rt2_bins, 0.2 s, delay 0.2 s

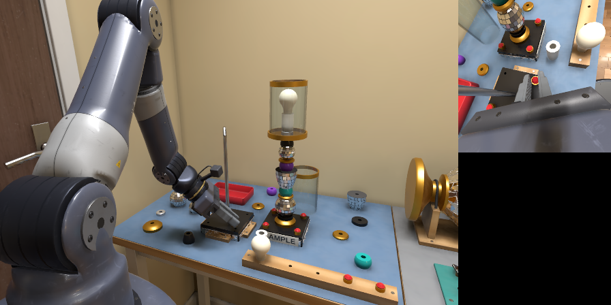R 486 -28 57, 36 -60 -71, -86 -51 -1, 17. Base. Camera -122 -348 458, 84 45 -29, 46 -89 -4

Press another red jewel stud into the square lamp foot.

0 128 128 124 128 128 128 255 128 128 128
